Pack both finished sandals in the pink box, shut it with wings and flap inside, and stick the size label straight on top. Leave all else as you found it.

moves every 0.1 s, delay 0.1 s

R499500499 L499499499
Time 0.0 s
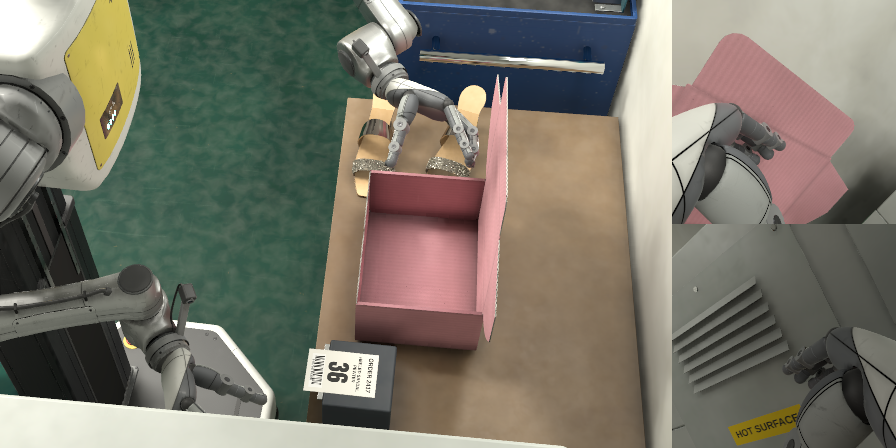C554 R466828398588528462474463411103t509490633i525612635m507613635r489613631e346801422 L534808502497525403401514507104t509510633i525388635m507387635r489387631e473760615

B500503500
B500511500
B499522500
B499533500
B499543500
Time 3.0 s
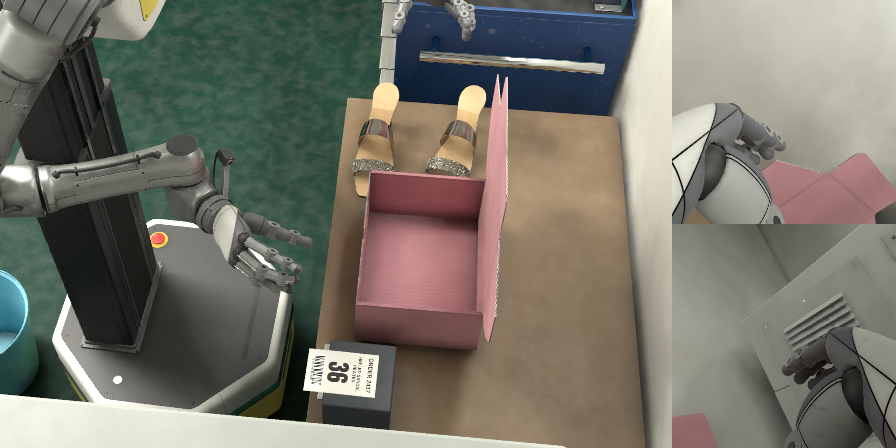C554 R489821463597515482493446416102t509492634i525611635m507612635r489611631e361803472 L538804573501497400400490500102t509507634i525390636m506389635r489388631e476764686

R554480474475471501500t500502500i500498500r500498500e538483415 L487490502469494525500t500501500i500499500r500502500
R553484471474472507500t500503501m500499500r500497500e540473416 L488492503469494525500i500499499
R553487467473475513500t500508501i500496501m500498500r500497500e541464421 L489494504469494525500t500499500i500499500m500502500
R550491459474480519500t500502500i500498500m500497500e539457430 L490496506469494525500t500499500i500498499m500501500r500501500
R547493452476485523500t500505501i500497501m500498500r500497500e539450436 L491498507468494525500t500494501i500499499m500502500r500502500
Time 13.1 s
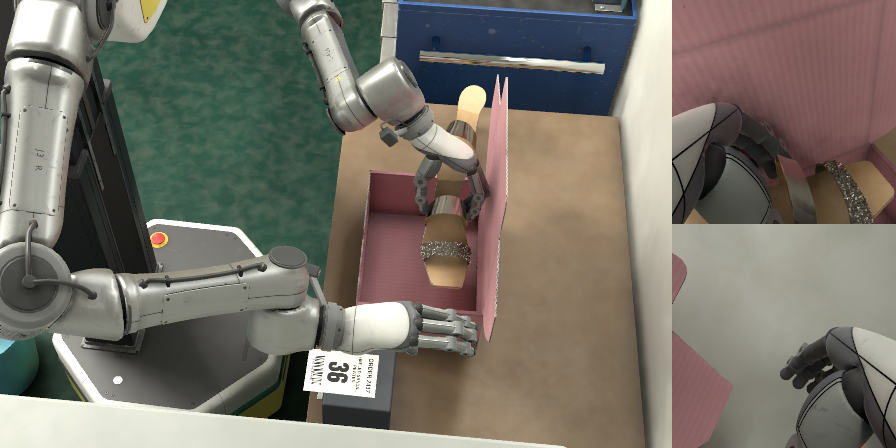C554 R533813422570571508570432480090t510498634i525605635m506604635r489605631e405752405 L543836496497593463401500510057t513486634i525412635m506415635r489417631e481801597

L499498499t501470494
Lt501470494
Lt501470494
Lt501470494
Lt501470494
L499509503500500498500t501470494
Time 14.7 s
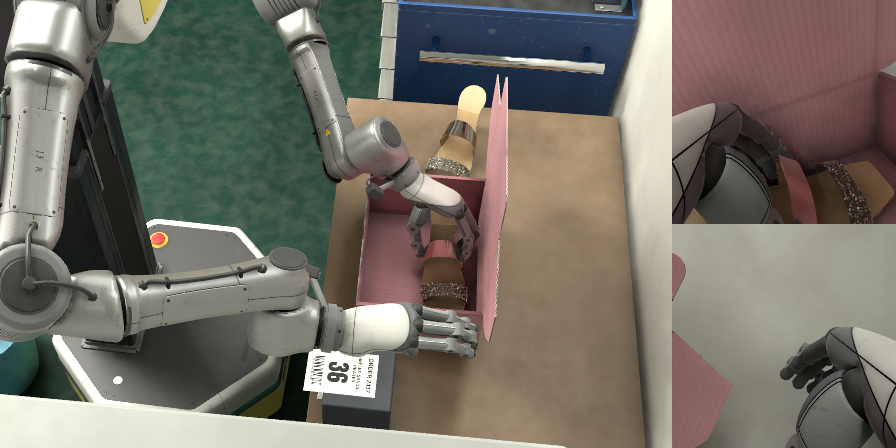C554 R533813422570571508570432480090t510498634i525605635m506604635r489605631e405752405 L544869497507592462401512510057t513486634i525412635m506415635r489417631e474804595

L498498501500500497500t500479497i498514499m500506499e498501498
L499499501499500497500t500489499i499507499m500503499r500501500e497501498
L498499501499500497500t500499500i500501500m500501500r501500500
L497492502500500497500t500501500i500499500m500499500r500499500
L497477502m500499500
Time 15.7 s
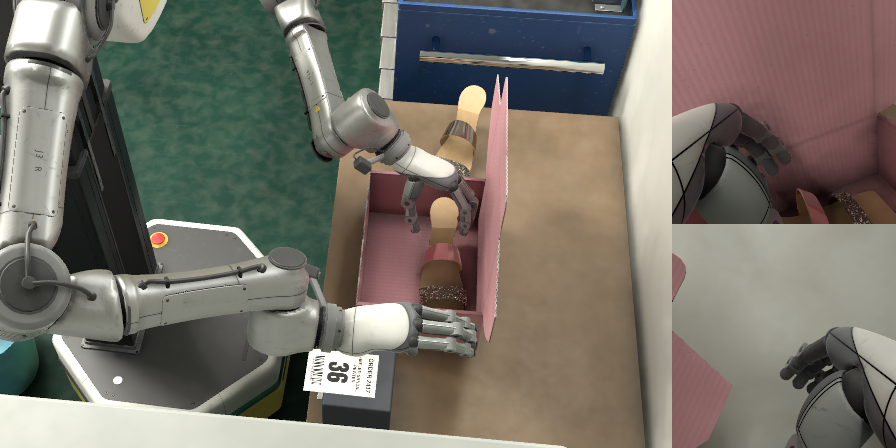C554 R533813422571570508570432480090t510498634i525605635m506604635r489605631e405752405 L541849502513591461402519511067t512491634i525406636m506409635r489409631e475806606

L498476536501504503500m500498500r500497500e509496537
L502487543501506504500t500501500m500498500r500498500e511493544
L504495548501507504500e512489549
L506498551501508505500t500502500m500498500r500498500
L507499552502508505500t500501500
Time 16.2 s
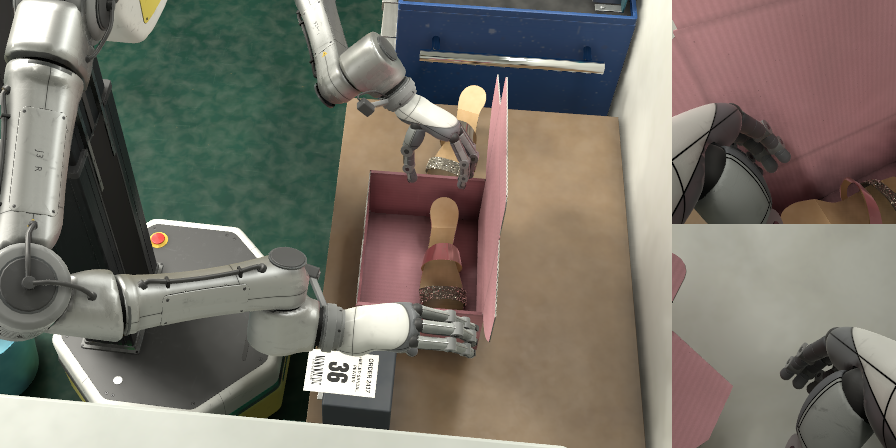C554 R533813422571570508570432480090t510498634i525605635m506604635r489605631e405752405 L541842523504592462403512521070t512492634i525406635m506406635r489406631e479802630

L507499551501508505500t500502500i500499500m500498500r500498500
L506498551501508505500t500501500e513473549
L507499550501508505500t500502500i500498500m500498500
L509500549501507505500t500501500m500499500r500499500
L512504547501506505500t500501500m500499500
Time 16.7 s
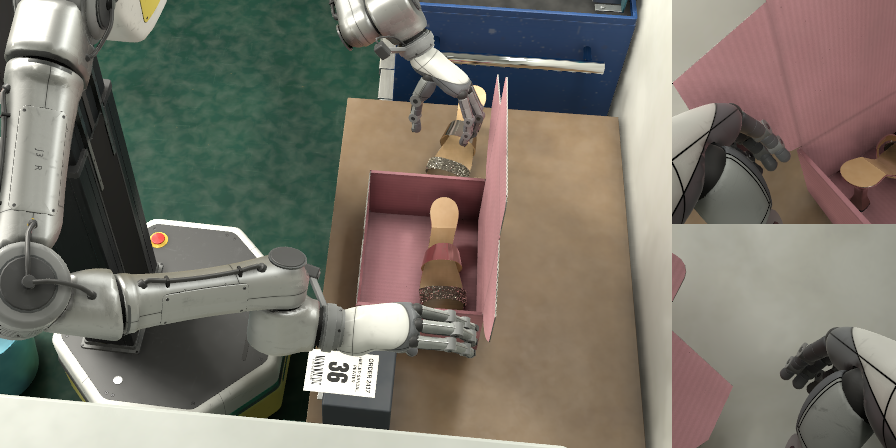C554 R533813422571571508570432480090t510498634i525605635m506604635r489605631e405752405 L545842549491593464406504534074t511494634i525404636m506404635r489404631e484789654

L516508542501505504500
L522515536501504502500
L528521531
L526518522
L513509511
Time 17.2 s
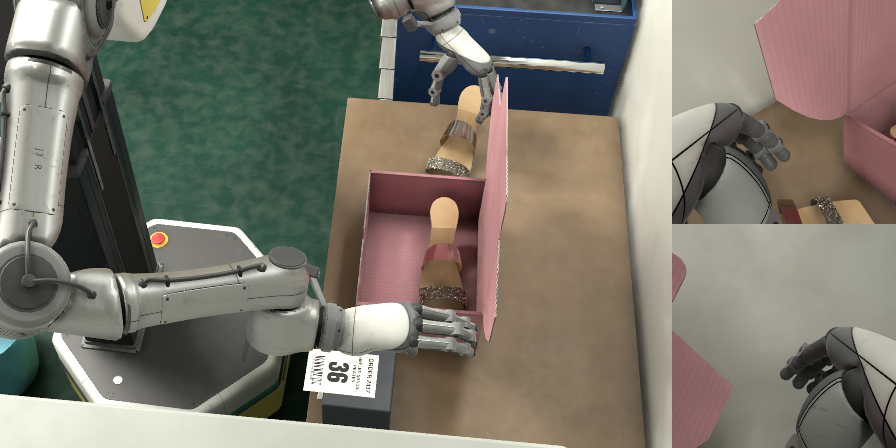C554 R533813422570571508570432480090t510498634i525605635m506604635r489605631e405752405 L557851566485593466408500540074t511494634i525404636m506404635r489403631e489780661

hold
hold
hold
hold
hold
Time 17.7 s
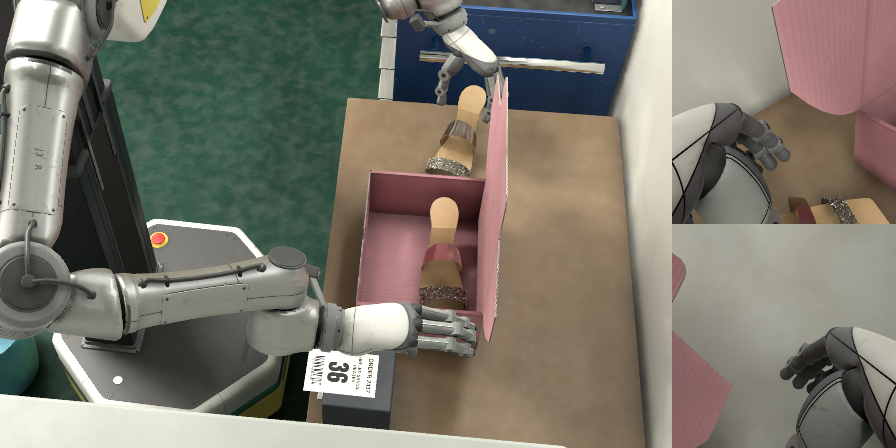C554 R533813422571570508570432480090t510498634i525605635m506604635r489605631e405752405 L557851566486593466408500539074t511494634i525404636m506404635r489403631e489780661

L500501502
hold
hold
hold
L498513500m500501500e501505494
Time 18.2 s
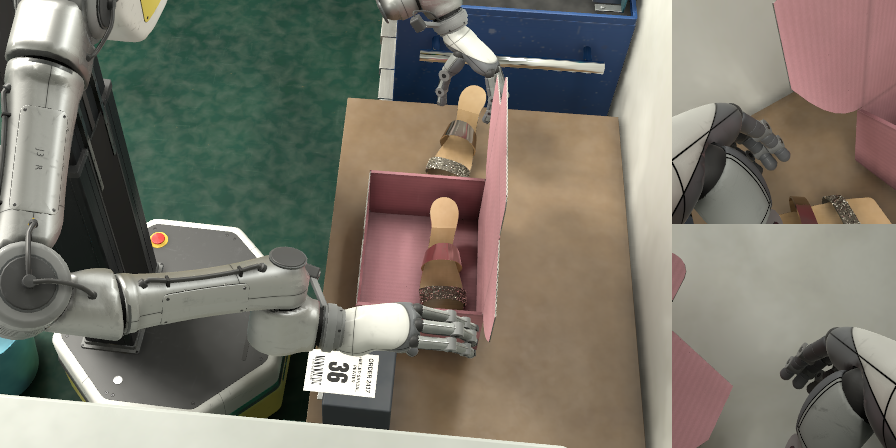C554 R533813422571571508570432480090t510498634i525605635m506604635r489605631e405752405 L558851567486593466408500539074t511494634i525404636m506404635r489403631e489780661

L498528499t500499500i500501500r500501500e499512487
L499535499t500496500i500502500
L499533500500499500500t500499500i500501500m500501500
L498527501t500497500i500502500m500502500
L498519501t500501500i500499500m500501500
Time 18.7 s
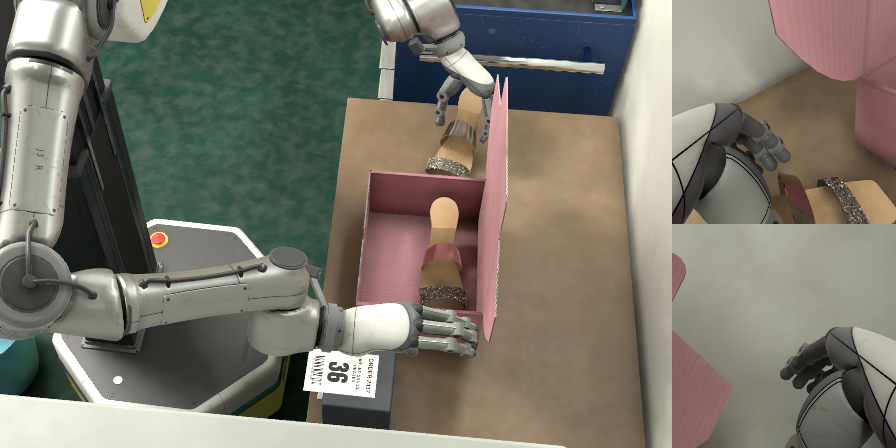C554 R533813422570571508570432480090t510498634i525605635m506604635r489605631e405752405 L557867566485593466408499539071t512492634i525405635m506405635r489404631e486787654

L499510501i500499500
Li500499500m500499500
hold
Lt500499500i500501500m500502500r500501500
Lt501495500i500505500m500506500r500505500
Lt501492500i500508500m500509500r500508500
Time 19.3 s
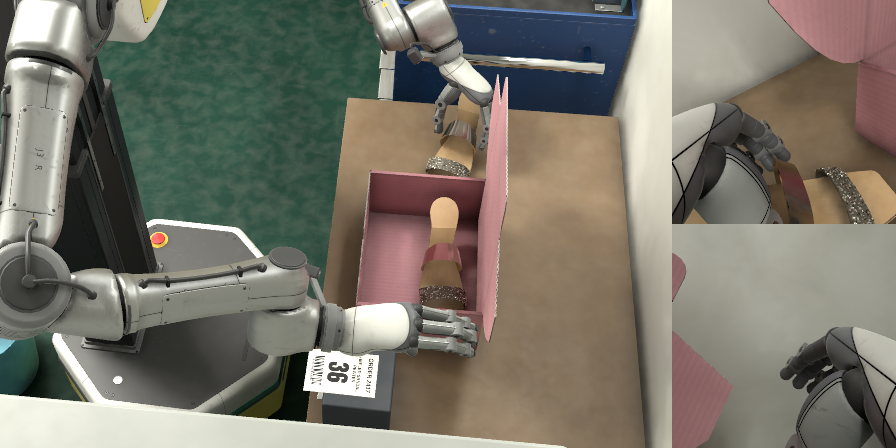C554 R533813422570571508570432480090t510498634i525605635m506604635r489605631e405752405 L557870566486593466408500539070t512492634i525405635m506406635r489405631e486788653

Lt502490500i500510500m500510500r500510500
Lt502489500i500511500m500503500r500511500
Lt500496500i500502500r500505500
Lt501484498i499506499m500504499r500501500
Lt502474495i499512498m500508498r500500499
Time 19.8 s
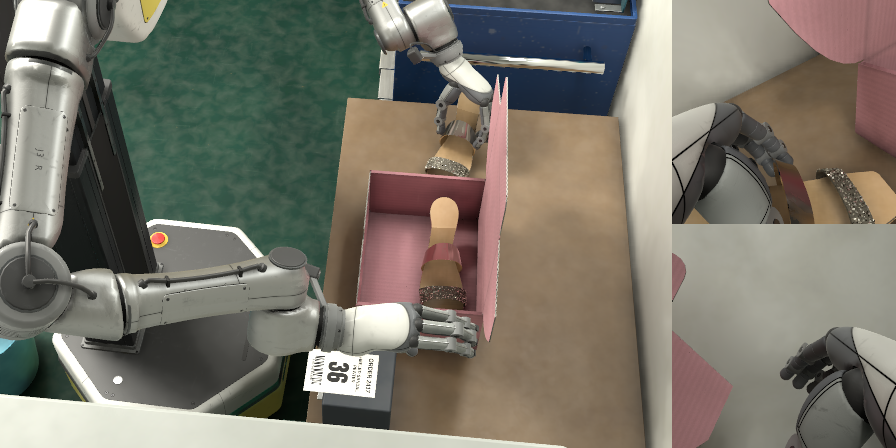C554 R533813422571571508570432480090t510498634i525605635m506604635r489605631e405752405 L557870566486593466408500539059t512488634i525413636m506412636r489417632e486788653

Lt502470494i499515498m500509498r500502499
Lt502470494i498518498m500512498r500505499
Lt502471494r500504500
Lt502471494i498518497
Lt502470494
L499498501t502470494r500504500
L497489501t502470494
L495478500500498500500t502470494
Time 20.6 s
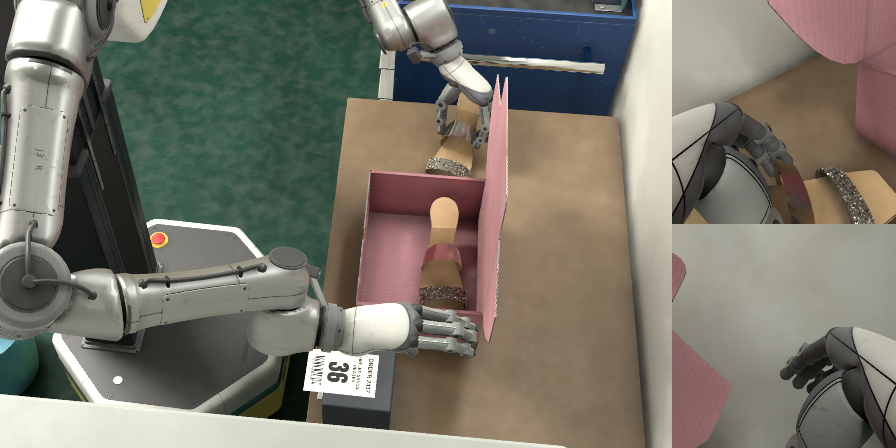C554 R533813422570571508570432480090t510498634i525605635m506604635r489605631e405752405 L557868566486593466408500539057t513486634i525414635m506413636r489418632e486788654

L489466500500495500500t502469494r500504499
L483457499499493500500t502469494
L480452498499492500500t502469494e488497517
L479452497500492500500t502469494e492496514
L479454496500492500500t502469494e494497510
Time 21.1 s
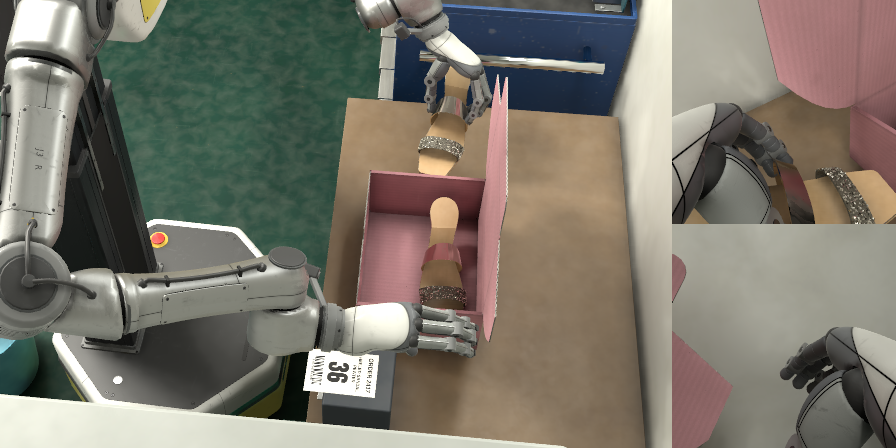C554 R533813422571570508570432480090t510498634i525605635m506604635r489605631e405752405 L550850565490593464404500528057t513486634i525414635m506413636r488418631e480788661

L480458493500492500500t502469494e497500504
L482465486500493500500t502469494
L483475477500495501500t502469494
L484486466500497501500t502469494
L486495458500498500500t502469494
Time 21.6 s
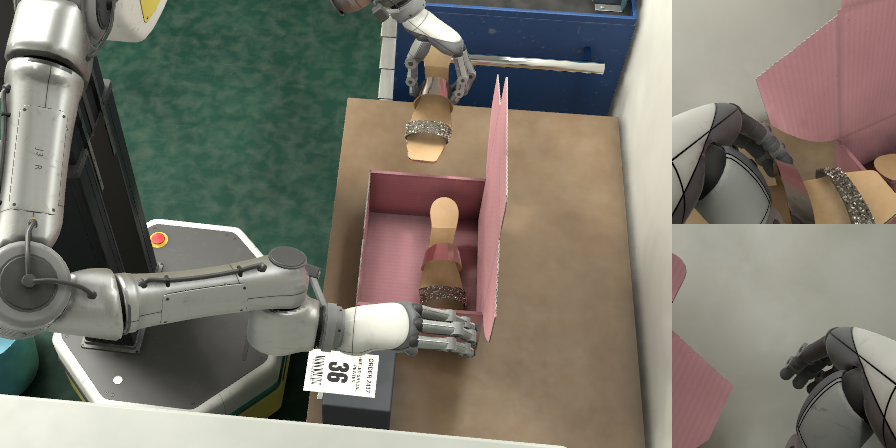C554 R533813422571571508570432480090t510498634i525605635m506604635r489605631e405752405 L541832557494593463401500516057t513486634i525414635m506413636r488418631e478789661

L486500453t502469494e509517458
L487501452500499500500t502469494e509514457
L487501452t502469494e507513455
L487502452500499500500t502469494e504512454
L486502452t501469494e503510453
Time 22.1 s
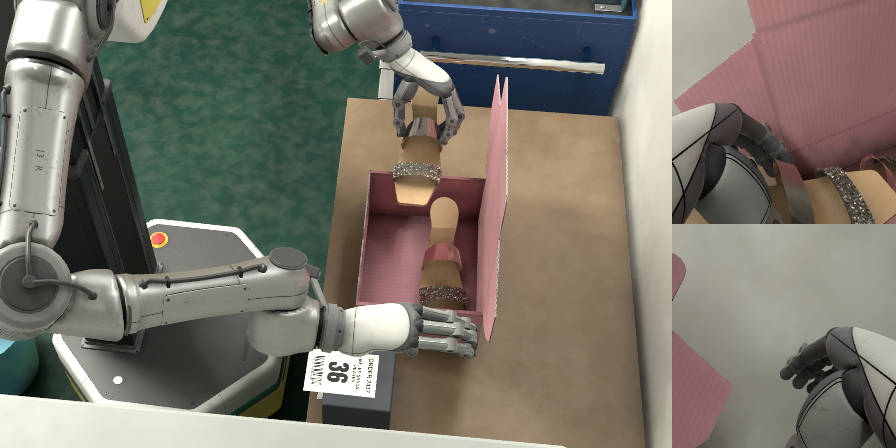C554 R533813422570571508570432480090t510498634i525605635m506604635r489605631e405752405 L534833530495593464401500513057t513486634i525414635m506413636r488418631e482799635

L487502453500499500500t501469494e502508453
L487502453499498500500t501469494e501507453
L487501453t501469494i498516498e500504453
L486501452t501469494e499502453
L487501456500499499500t501469494e498499455
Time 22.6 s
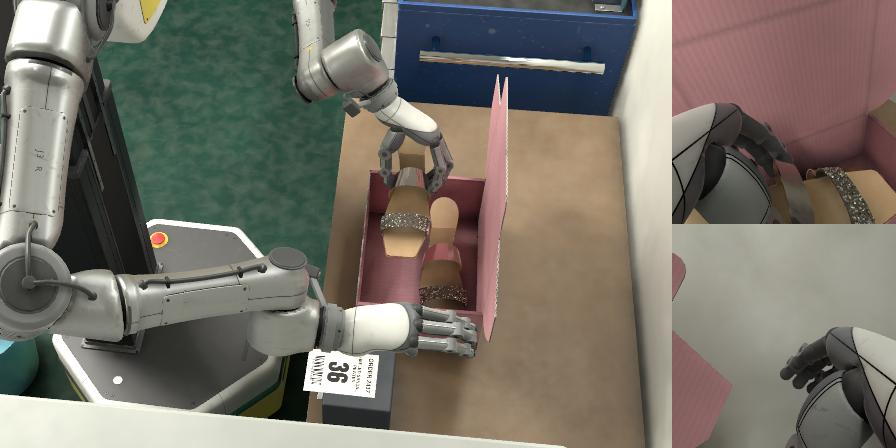C554 R533813422570571508570432479090t510498634i525605635m506604635r489605631e405752405 L528835507495593463401500511057t513486634i525414635m506413636r488418631e482802616

L492500473t501469494
L496499491t501469493
L499499502t501469493
Lt501469493
Lt501469493
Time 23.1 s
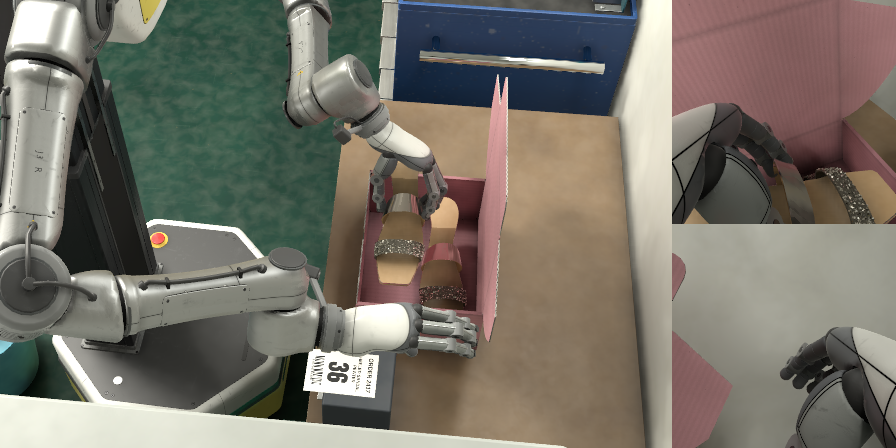C554 R533813422570571508570432480090t510498634i525605635m506604635r489605631e405752405 L526835497496593463401500511057t513486634i525413636m506413636r488418631e481802604

Lt501470493i499517497
L499510501500500501500t501470494
L498529502500501502500t501470494
L497544503500502502500t501469494e491506500
L498548503t501469494r501503500e491506498
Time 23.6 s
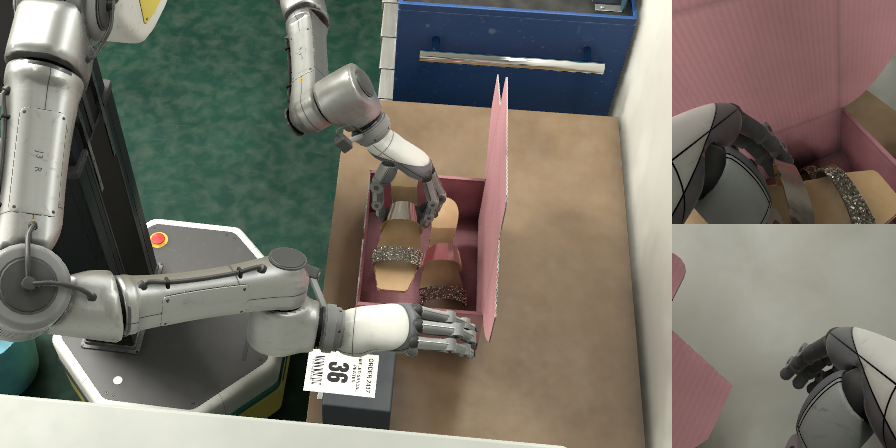C554 R533813422570571508570432479090t510498634i525605635m506604635r489605631e405752405 L525844497494593464401498512057t513486634i525414635m506413636r488418631e479803604

L499547503t501469494e490505495
L499544502t501469494e489505492
L498537501500500500500t501469494r500504499e491504491
L498526502t501469494e494503492
L499514501t501469494
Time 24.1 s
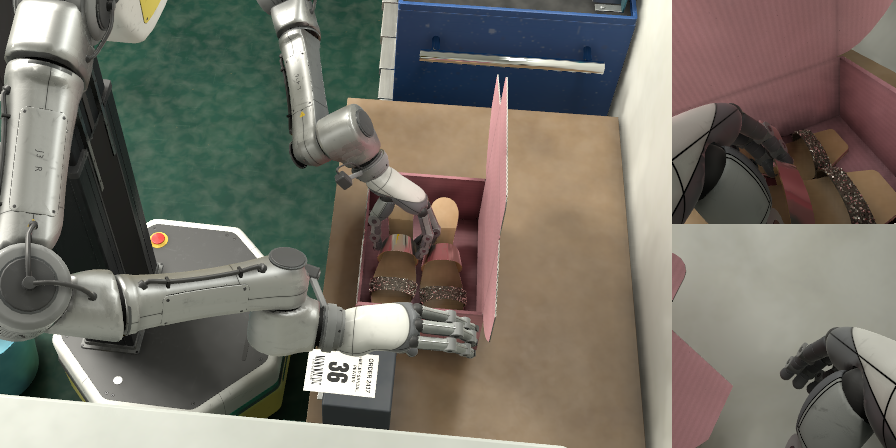C554 R533813422570571508570432479090t510498634i525605635m506604635r489605631e405752405 L525867497493593464401497512057t513486634i525414635m506413636r489419631e473806602

L500505501t501469494
L500500501t500476496i498512499m500508498r500502500
L501499502t499481497i498509499m500507498
Lt499490499i499505499m500504499r500501500
Lt500499500i500501500m500501500r500501500
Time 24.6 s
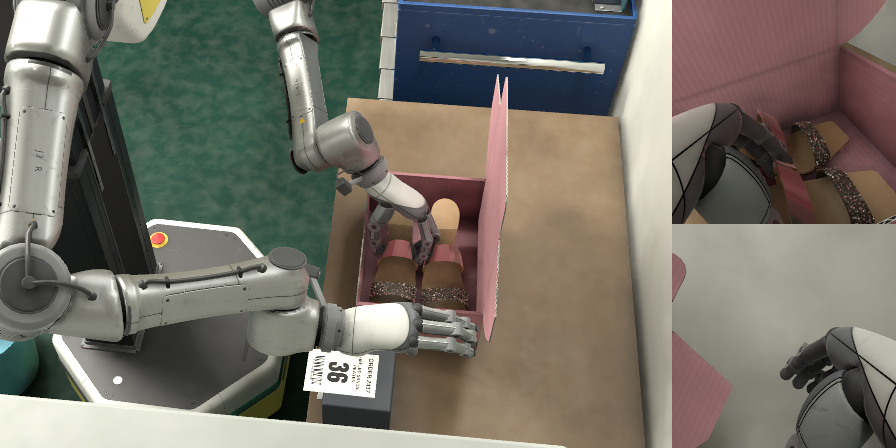C554 R533813422570571508570432480090t510498634i525605635m506604635r489605631e405752405 L525869497493593464401498512058t512487634i525414635m506413635r489418632e473806601

L500499501t500500501i501500500m500499500r500499500
Lt500499500i500499500
Lt500499500i500499500m500498500r500498500
Lt500500499i500498500r500498500
L500491501t499504499i500494500m500495500r500493500
L501477501t500502500m500494500r500492500
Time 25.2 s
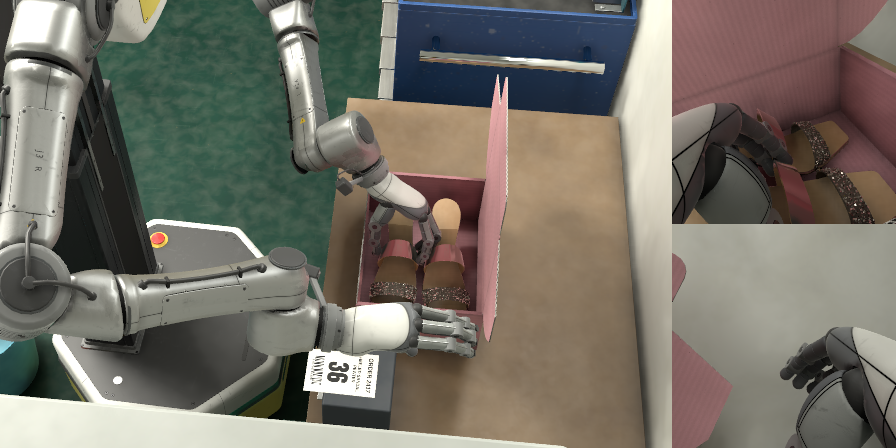C554 R533813422571571508570432480090t510498634i525605635m506604635r489605631e405752405 L525869497493593464401498512062t512489634i526412635m506411635r489417632e473806601

L501466501t500502500r500492500
L501461502t500499500i499500500m500499500e513494506
L500458502t500499500m500502500e515492506
L501454503e515491505
L501451504500500500500t500498500m501500500e515491503
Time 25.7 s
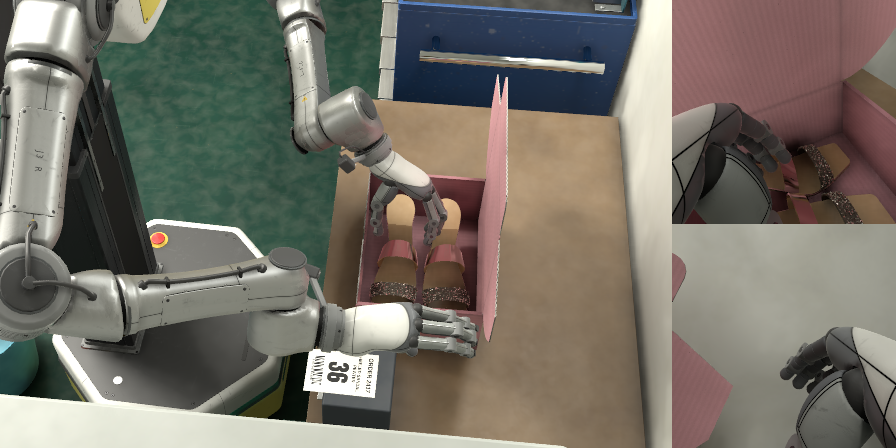C554 R533813422571570508570432480090t510498634i525605635m506604635r489605631e405752405 L526853498493593464401498512068t512491634i525408635m506407635r489407632e477804605

L502450504500500498500t500499500i500501500m500501500e515491501
L504450503501500496500t501496500i500503500m500504500r500503500e516490498
L505450502502500494500t500493500i500504500m500502500e516488495
L506451502502499493500t500498500i500501500r500501500e516487493
L507451502502499491500t500497500i500503500m500503500r500503500e517486492
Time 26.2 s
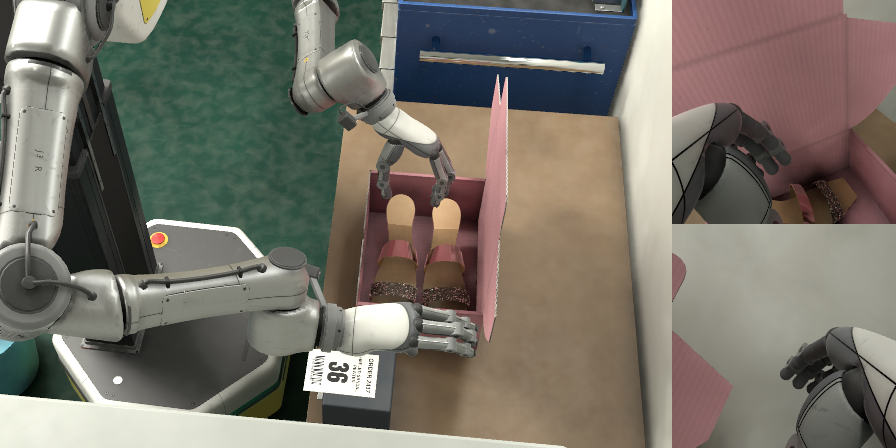C554 R533813422571570508570432480090t510498634i525605635m506604635r489605631e405752405 L529825499500594465401504512059t513486634i525411635m506410636r489410632e486798605

R499499501 L508451501502499491500t501496500i500505500m500505500r500505500e517486491
L508451501502499490500m500505500e518484490
L508451501502499490500t501496500i500505500m500505500r500505500e518483490
L508451502502500491500t501497500i500505500m500505500r500505500e518482489
L508452502502500491500t500497500i500505500m500505500r500505500e518481489
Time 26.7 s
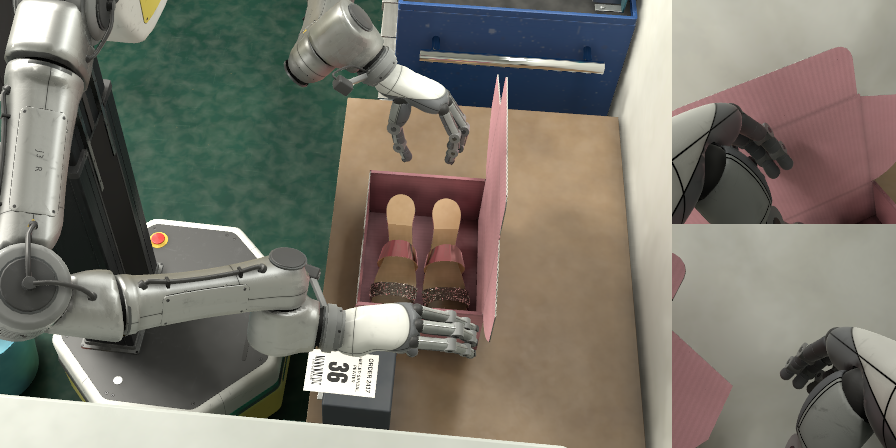C554 R533813422571571508570432480090t510498634i525605635m506604635r489605631e405752405 L534800500517593468403521510049t513481634i525417635m506416636r489416632e495790601

L508452502501499491500t500497500i500505500m500505500r500505500e518480489
L510456501501499491500t500497501i500505500m500505500r500506500e518479489
L515461500501499492500t500497500i500504500m500505500e517479491
L523472500501499494500t501496500
L531484499501500496500i500502500
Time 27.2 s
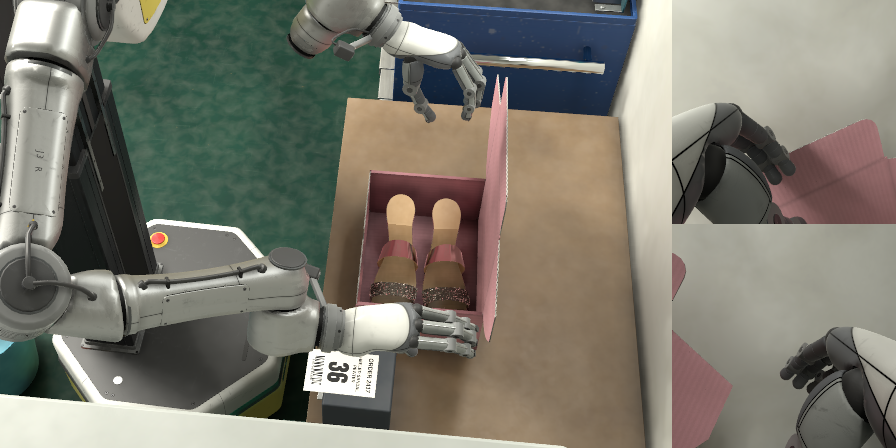C554 R533813422571571508570432480090t510498634i525605635m506604635r489605631e405752405 L540779500530591470406534510038t514478634i525424635m506423636r489423632e502782597

L538494498t501490498i500506499m500503499
L544501498500500498500t500499500i501500500m500500499e511485501
L536503499t500500501i500499500m500499500e509488501
L518502500
L503500501
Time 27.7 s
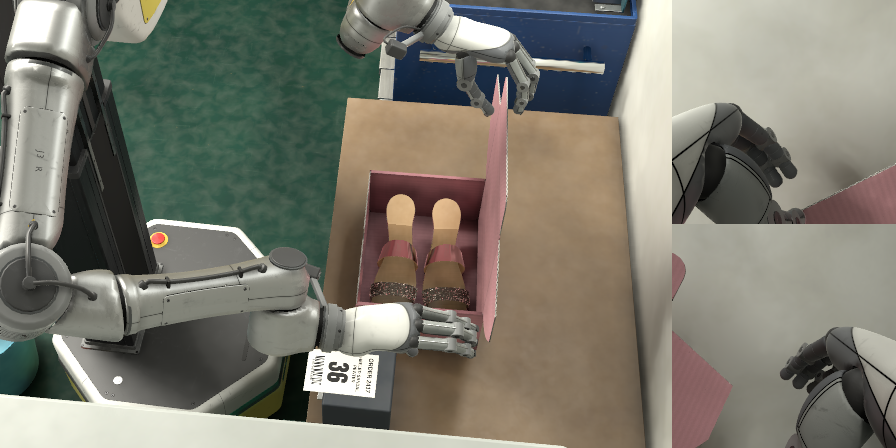C554 R533813422570571508570432480090t510498634i525605635m506604635r489605631e405752405 L560776498533590472408537510031t515472634i525426635m506425635r489424632e508774597

hold
hold
hold
hold
L500499502
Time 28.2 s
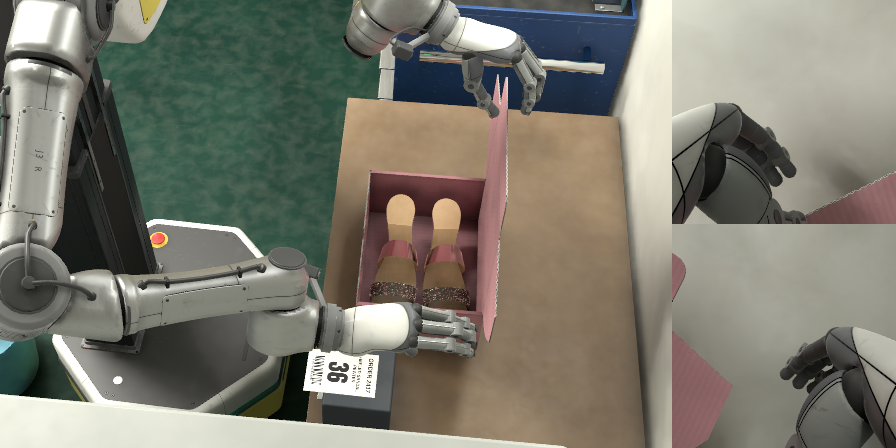C554 R533813422571571508570432480090t510498634i525605635m506604635r489605631e405752405 L561776498534590471408538510032t515473635i525426635m506425635r489424632e508774597

hold
hold
hold
L499508502t500497500i500502500m500503500r500503500
L499518502t501493499m500501500r500506500
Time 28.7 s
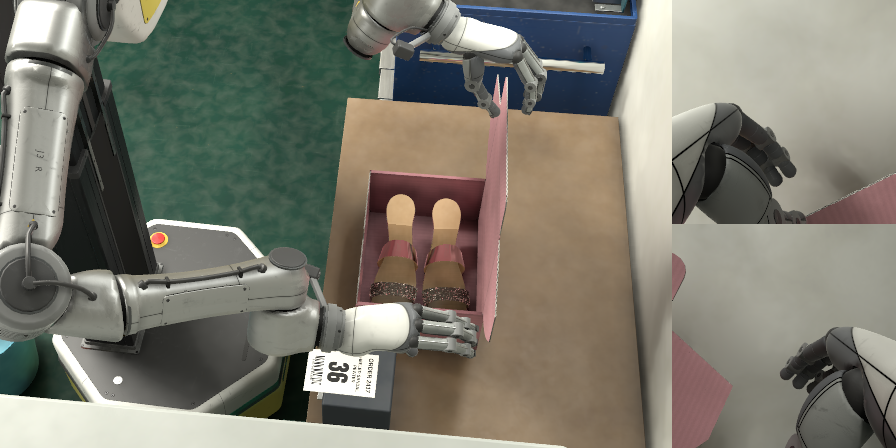C554 R533813422571570508570432480090t510498634i525605635m506604635r489605631e405752405 L561776498534590471408538510032t515473635i525426635m506425635r489424632e508774597

L499523501t500497500i500501500m500501500r500502500
L499522501t501496500i500503500m500503500r500503500
L499522502t501496500i500504500m500505500r500505500e495507503
L498521502i500504500m500505500
L499512502i500505500m500505500
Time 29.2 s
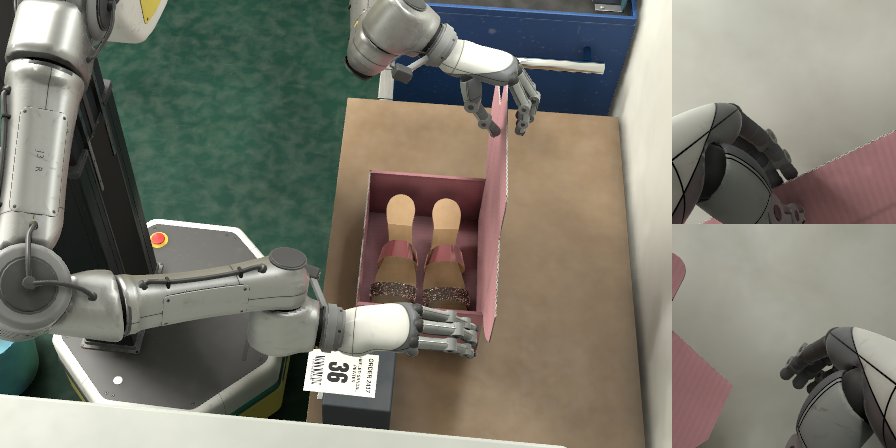C554 R533813422570571508570432480090t510498634i525605635m506604635r489605631e405752405 L561790498534590471408538510019t516466634i525431635m506430635r489432632e504780600

L499504501t500494498i500503499m500502499
Lt500500501i500501500m500501500
Lt500499500i500501500m500501500r500502500
Lt500492498i500505499m500503500r500504500
Lt500498500i500501500m500502500
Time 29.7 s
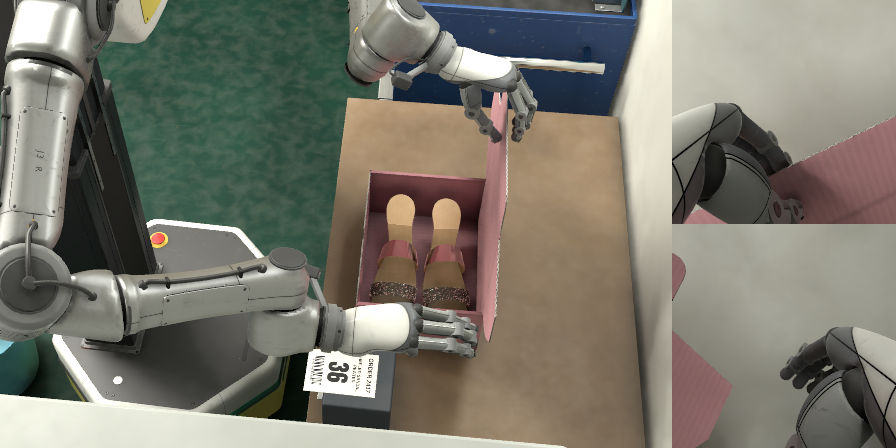C554 R533813422570571508570432480090t510498634i525605635m506604635r489605631e405752405 L561791498534590471408538510014t516463634i525434635m506433635r489434632e504780600

Lt500497500i500503500m500505500r500506500
Lt500500501i500502501r500506500
Lt500497500m500505500r500506500
Li500504500m500505500r500504500
Lt500497500i500505500m500505500
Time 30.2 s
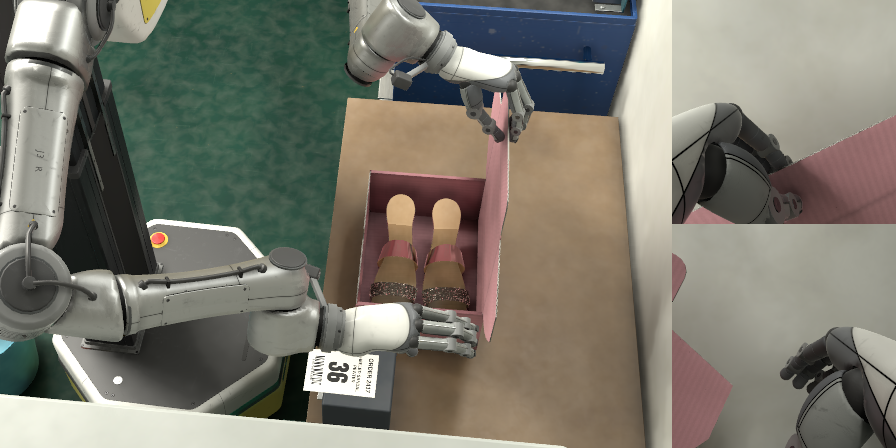C554 R533813422570571508570432480090t510498634i525605635m506604635r489605631e405752405 L561791498534590471408538510003t517458634i525439635m506440635r489443632e504780600

Lt500502500i500505500m500505500
Li500505500r500501499
Lt501490497i499504498m500502499r500503499
Lt503478492i498508496m500503498r500504498
L498500502500500499500t504469487i497512493m500505496
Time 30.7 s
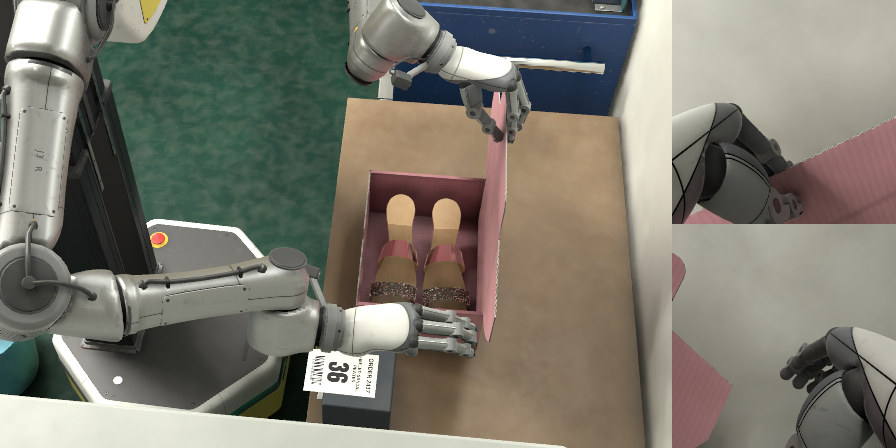C554 R533813422571571508570432480090t510498634i525605635m506604635r489605631e405752405 L561791498534590471408538510000t517459634i525443635m506444635r489445631e504780600

L495501502499500493500t503473488i498513494m499507496r500505498
L492502502498500487500t503474489i498515494m499508496
L489504503498500483500t502475489
L488505502498500482500t502475489r500506497e492510507
L488507502498500482500t502475488i496515493e493509506
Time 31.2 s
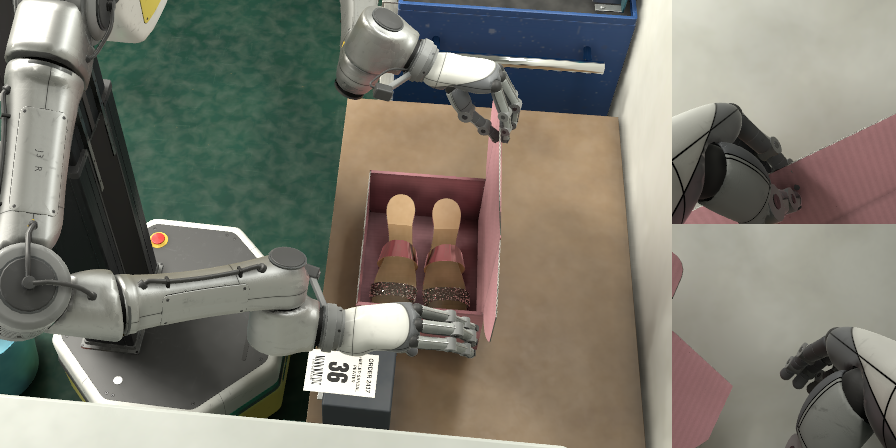C554 R533813422571570508570432480090t510498634i525605635m506604635r489605631e405752405 L558791499552580469418557509000t518456634i526442635m506443635r489444632e501785603

L488508502498500482500t502475489e492510505
L487510502498500483500t502475489e491510504
L487513503498499483500t502476489e491509503
L487517503498499482500t502476489
L488520502498500482500t501482492i498512495m500506497r500505498
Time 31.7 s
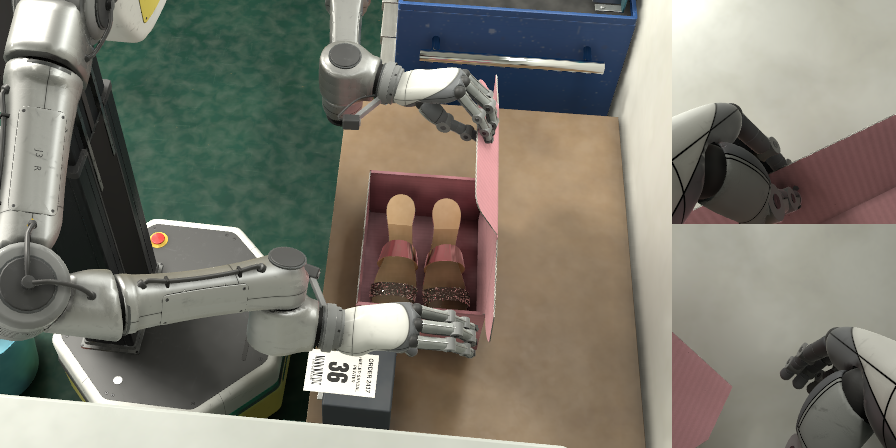C554 R533813422571570508570432480090t510498634i525605635m506604635r489605631e405752405 L552794499572561467438578507000t518455633i524442635m506443635r488443632e497789606

L489522502498500484500t500494498i499504499m500502499r500502499
L489524502498500485500t500500499i500499500m499500500r500500499
L491523502499500488500t500500499i500498501m500499500r500499500
L493521502499501491500t500498499i500499500m500501500r500501500
L495520502499500494500t500498500i500499500m500501500r500501500
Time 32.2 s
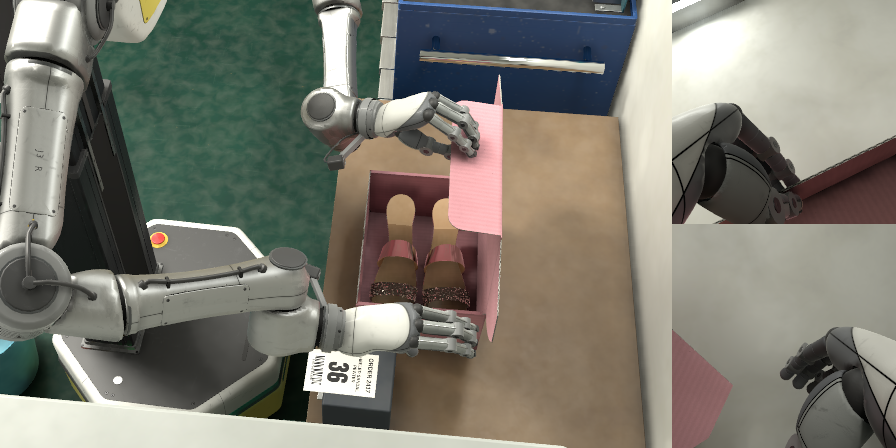C554 R533813422570571508570432480090t510498634i525605635m506604635r489605631e405752405 L547805500586537466462592505002t517459634i524441636m506440636r488440632e492793604

L497520501499500495500t500499500i500497500m500500499r500500499e496502491
L499520501t500502499i500493499m500495498r500498498
L501520501t500498499i500497500m500502497r501501497
L503521500t500501499i500496500m500502497r501500497
L503520501t500501499m499504496r501503497
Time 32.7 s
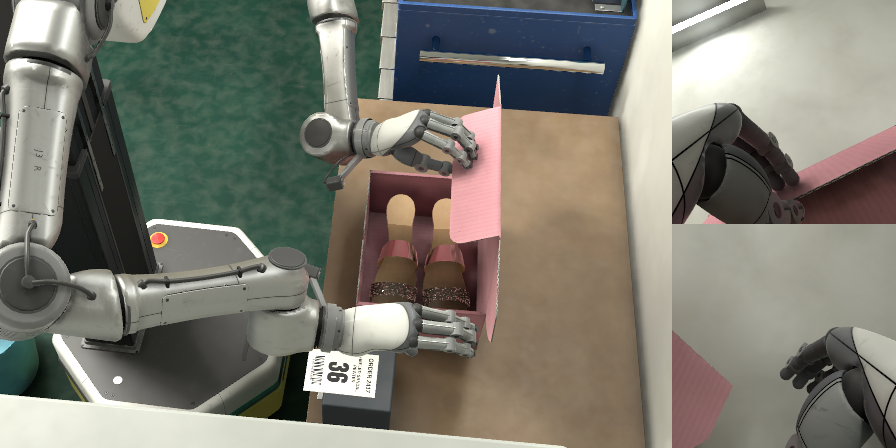C554 R533813422571571508570432480090t510498634i525605635m506604635r489605631e405752405 L547813500588532466468595504017t516465635i524435635m507428637r488429633e490794602

L493512501500500505500t500503499i500495500m499504496r500501497
L481498503500500508500t500503500i501498500m500501499r500501498
L471490505500500509500t499505501i501495500m500496501r500497499
R498498502500500500500 L468488506501500508500m500497501r500498501e493507512
L469488508501500508500t499506500i500493500m500493500r500494502e493506511
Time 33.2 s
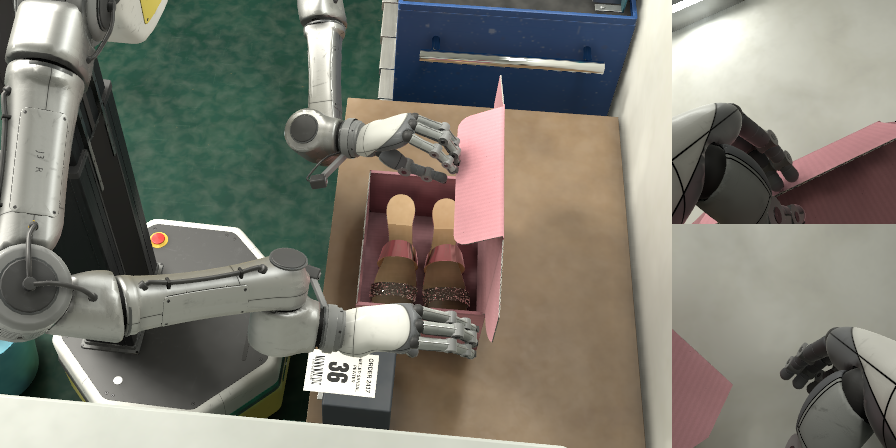C554 R533813422570571508570432480090t510498634i525605635m506604635r489605631e405752405 L539815501584541466458591504023t515469634i525430635m506430635r489430630e487798604

L473489513500499508500t500501500i500498500m500497500r500499501e492507514
L484489526500498507500t499504500i500496500m500495500r500497500e494505524
L494488539500497507500t500502500i500499500m500499501e497502534
R499498502 L501487548500496506500t499505500i500495500m500497501r500495500e499499540
L503488550500496506500t500501500i500499500m500501500r500498500e499497541
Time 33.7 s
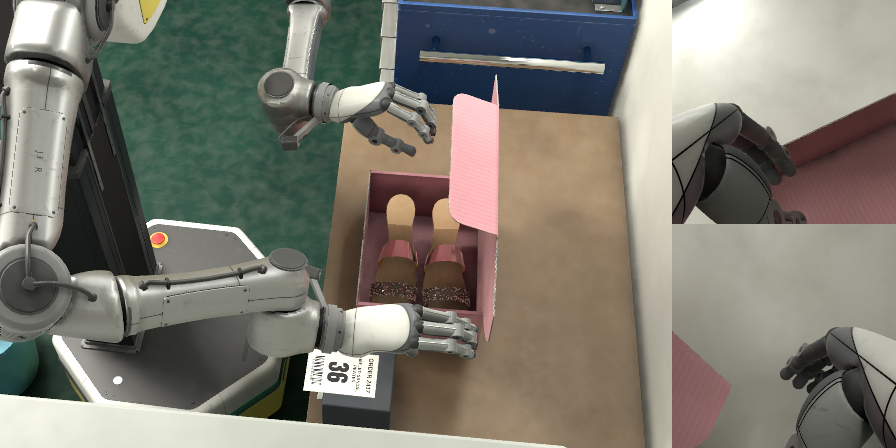C554 R533813422570571508570432479090t510498634i525605635m506604635r489605631e405752405 L530810513578553468445583504034t515474634i525425635m506423635r489425631e484801616

L505489549500496505500t499504500i500496500m500497500r500496500e499495540
R501499501 L508491547500496505500t500501500i500499500m500499500r500499500e499493539
R510501501 L515493543500496505500t499504500i500496500m500496500r500496500e501490536
R520502501 L521496540499496505500t500501500i500499500m500499500r500499500e502488533
R525502502 L529500537499497505500t499504500i500496500m500496500r500496500e504486529
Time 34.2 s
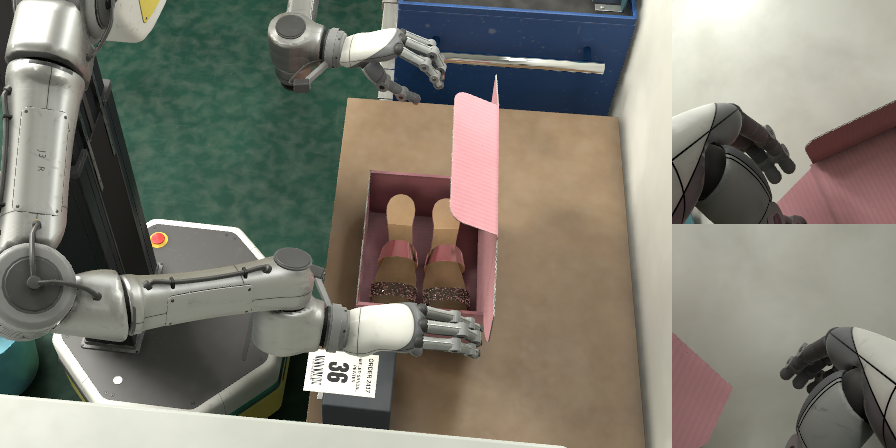C554 R537813422571570508570432479090t510498634i525605635m506604635r489605631e409754405 L536806539574562473436577500042t514478634i525420635m506420635r489420631e483796641

R525503502 L534503534500497504500t500501500i500499500m500499500r500499500e506484526
R525502502 L538504532500497504500t499504500i500496500m500496500r500496500e508483522
R524502502 L539505530500497504500t500501500i500499500m500499500r500499500e509483519
R524502502 L540506529500497504500t499504500i500496500m500496500r500496500e510483517
R525502501 L541506528500497503500t500501500i499500500m500499500r500499500e509484514
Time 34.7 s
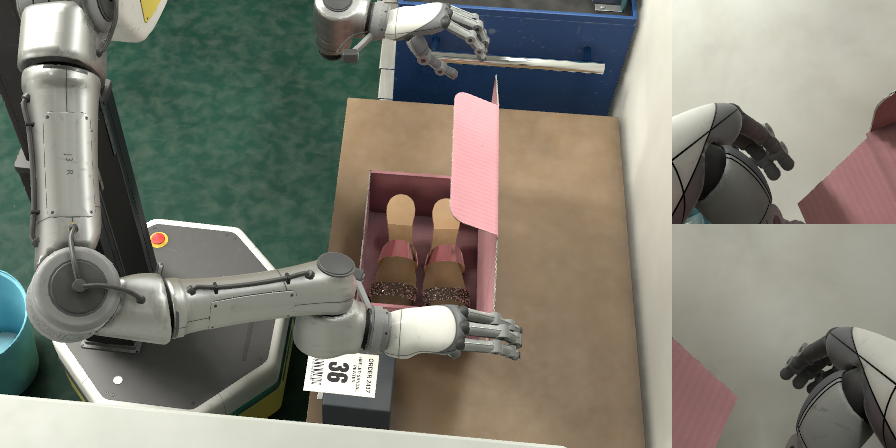C554 R549815423570571508570432479090t510498634i525605635m506604635r489605631e418757407 L554808554570567476430572497048t513481634i525417635m506417635r489417631e486789651

R525502502 L541508525500498503500t499504500i500496500m500497500r500496500e509486509
R525502502 L541510519500498503500t499506500i500494500m500494500r500494500e510488503
R524503502 L539515507t499509499i500490500m500491500r500491500e512494490
R523502502 L536518496500499501500t498511499i500489500m500489500r500490500e513500480
R514501501 L522513494t498511500i500489500m500489500r500489500e509502483
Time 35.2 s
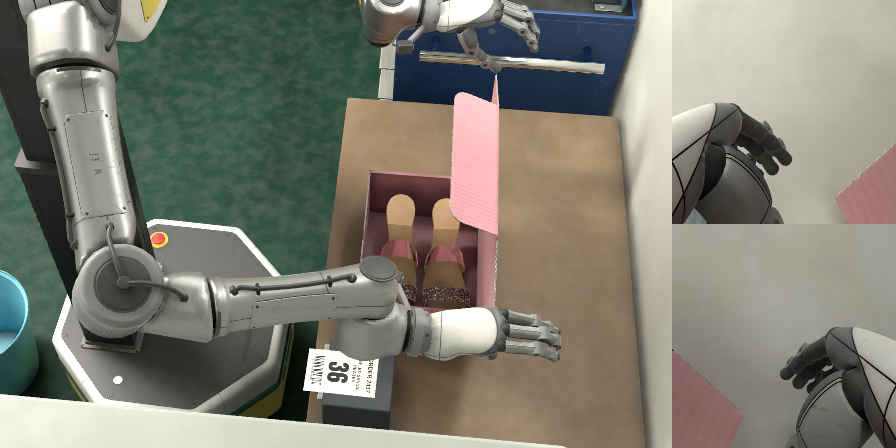C554 R563817423570571508570432480090t510498634i525605635m506604635r489605631e430761410 L576815562567571479427568495065t512489634i525408636m506408636r489408631e491783654

L507505497t498511500i500489500m500489500r500489500
Li500493500r500492500
R497497502 L497498501
hold
hold
